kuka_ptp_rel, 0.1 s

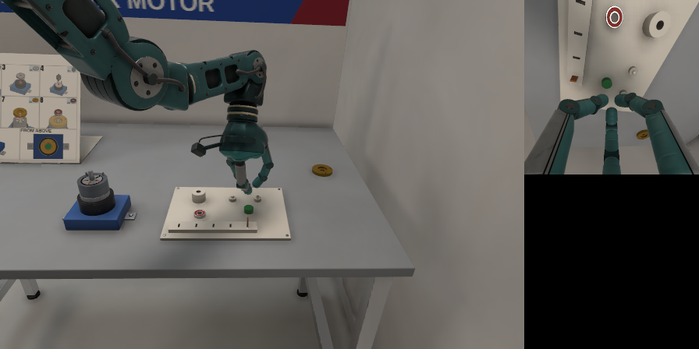R joints 6 30 59 -16 -113 -25, 526 -70 83, 22 -1 -98, 93 31 21, 12, tips 0 -14 153, 12 7 152, -12 7 152. Torso joints 826. Base. Camera -48 -414 485, 76 42 -49, 50 -86 4

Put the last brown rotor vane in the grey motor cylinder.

PTP_REL {A1 0.52, A2 -0.37, A3 -1.39, A4 -3.09, A5 -0.26, A6 -4.71}
GRIP(12.6)
